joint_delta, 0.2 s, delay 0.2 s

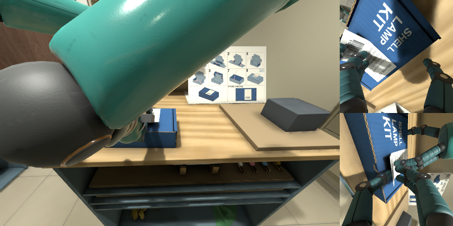R joints 99 11 -105 102 33 -91 130, 461 71 96, 82 -3 -58, 58 -3 82, 5, tips 0 -17 145, 12 5 145, -12 6 145. L joints 85 33 -77 56 96 -81 -102, 558 117 68, -13 -10 -99, 76 63 -16, 122, tips 0 70 145, 12 -69 146, -12 -69 146. Torso joints 479. Base. Head 0 31. Camera 198 0 276, 85 0 -52, 0 -100 0

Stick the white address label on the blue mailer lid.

R503496500511494481510501t500500498i500501500m500501500 L499504492520485512519486t500500500i500504502m500506502 B500500500 E501500
